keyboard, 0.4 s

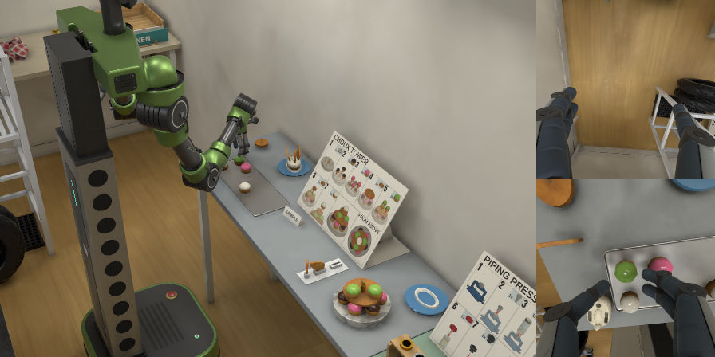R -126 1371 2278, 0 100 0, 43 0 -90, 43, tips 0 -31 145, 12 30 146, -12 30 147. L -699 1387 2668, 0 100 0, -88 0 -48, 126, tips 0 75 145, 12 -74 147, -12 -74 147. Base. Camera 1444, 0 55 83, 100 1 0

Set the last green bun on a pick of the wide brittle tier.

R> d1 f30 w1
